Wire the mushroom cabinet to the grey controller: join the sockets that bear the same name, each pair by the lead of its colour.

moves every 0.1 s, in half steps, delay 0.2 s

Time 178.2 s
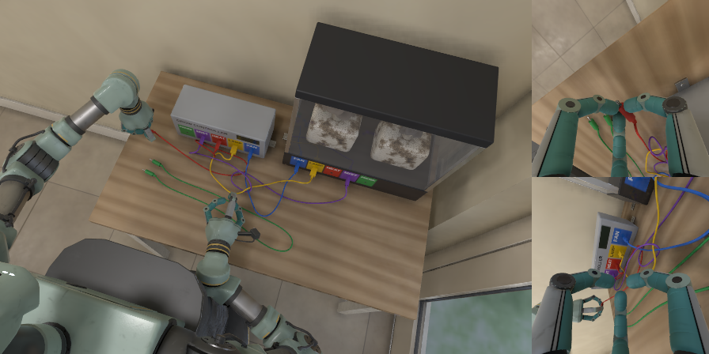C568 R484749328509529595463590476019t500482633i515509632m485509632e529737226 L413750388501600502535498594009t500514632i509494631m490492631e362705339

R556510446509492522500e575434438 L583418433508532467500i496507496
R556510446507490522500e566432437 L603454419513540460500m505508494
R558510447507490522500e559432439 L615482411514544456500t500493496
R558510447507490522500 L620496408517544455500
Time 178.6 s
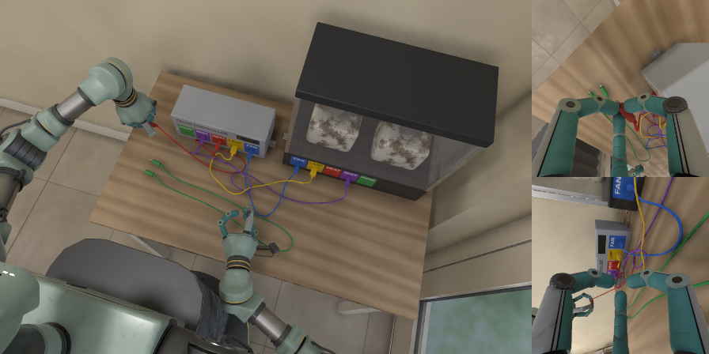C568 R493751320500526597453585477019t500482633i515509632m485509632e541727216 L427737377519598505549486586009t500514632i508494631m490493631e359702340

R556510446507490522500 L621498407519542454500e545596442
R556508446507490522500 L621500407522542453500e553600432
R556508448507492522500 L619502406526540454500e560602420
R554508448507492522500 L618504408528540455500e565598411
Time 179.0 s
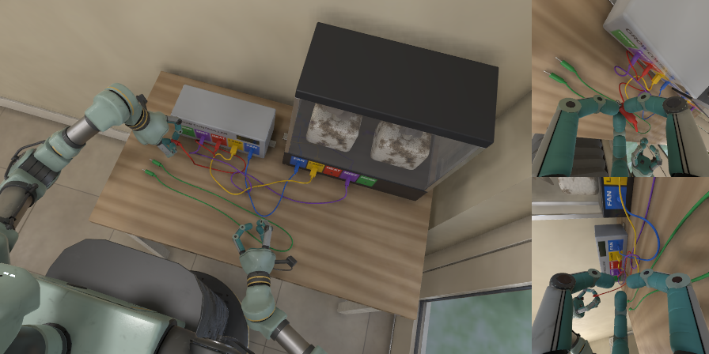C568 R501753312493522597445581478019t500482633i515509632m485509632e549715206 L445737364542590507561466571009t500514632i508494631m490493631e365717331

R544500450507492522500 L618508408532538454500i497507496m504509494e568596399
R531490452507492520500 L617516410532536454500e568592389
R521482455507492520500 L617526410534534455500e564588376
R514476458506492517500 L614534413536530456500i498507497e557576372
